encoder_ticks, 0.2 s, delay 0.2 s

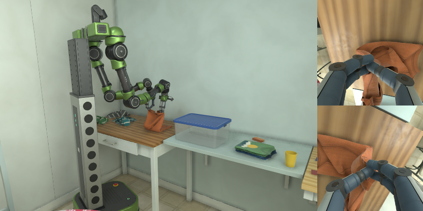R joints -7 11 102 19 -94 153, 508 -138 958, -26 -7 -96, -72 -65 24, 0, tips 0 -2 141, 12 3 144, -12 5 145. L joints -28 10 104 -13 -93 -146, 470 13 961, -26 -7 -96, 95 14 -27, 0, tips 0 2 140, 12 -2 143, -12 -6 145. Torso joints 713. Base. Camera -574 -1734 1400, 54 82 -20, 83 -55 -2
1968,2169,3211,2265,983,3788,0,0,-2,141,12,3,144,-12,5,145,1728,2159,3233,1897,990,390,0,0,2,140,12,-2,143,-12,-6,145,713,0,0,2048

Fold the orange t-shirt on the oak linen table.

1951,2250,3053,2242,1069,3801,0,0,13,132,12,-10,138,-12,-11,137,1784,2222,3097,1911,1066,372,0,0,-12,133,12,9,137,-12,10,137,713,0,0,2048
